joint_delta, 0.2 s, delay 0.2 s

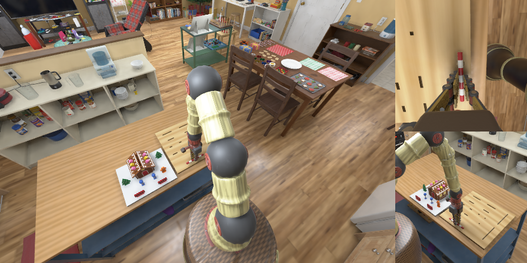R joints 18 37 17 115 0 11 76, 471 -145 899, 0 0 -100, -100 6 0, 12. Torso joints 364. Base. Camera 40 145 1850, 50 -36 -78, -58 -81 0

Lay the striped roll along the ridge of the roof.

R481464490515515529459489 B500500500
